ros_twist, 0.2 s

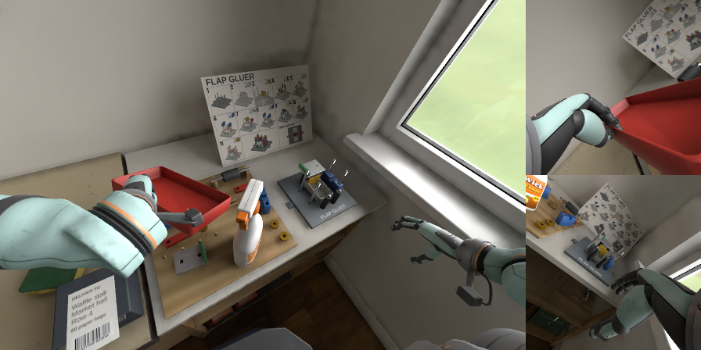R 235 -466 819, 18 -1 -98, 98 -8 18, 64, tips 13 1 105, 18 78 105, 4 77 105. L 475 64 899, 26 4 -97, -96 -13 -26, 0, tips -2 -42 98, 17 -32 98, 5 -47 105. Base. Head -22 36. Camera 201 -34 1259, 58 -30 -76, -36 -93 9

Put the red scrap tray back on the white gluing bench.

right_twist: {linear: {x: 0.000, y: 0.000, z: 0.000}, angular: {x: 0.00, y: 0.00, z: 0.00}}
right_gripper: {position: 0.064}
right_thumb: {thumb_x: 0.000, thumb_y: 0.000, thumb_z: 0.000}
right_index: {index_x: 0.000, index_y: 0.000, index_z: 0.000}
right_middle: {middle_x: 0.000, middle_y: 0.000, middle_z: 0.000}
left_twist: {linear: {x: 0.028, y: -0.002, z: -0.004}, angular: {x: 0.01, y: 0.01, z: 0.04}}
left_gripper: {position: 0.000}
left_thumb: {thumb_x: 0.019, thumb_y: 0.003, thumb_z: 0.001}
left_index: {index_x: 0.003, index_y: -0.022, index_z: 0.015}
left_middle: {middle_x: 0.000, middle_y: -0.018, middle_z: 0.016}
cmd_vel: {linear: {x: 0.000, y: 0.000}, angular: {z: 0.00}}
head: {pan: 0.00, tilt: 0.00}
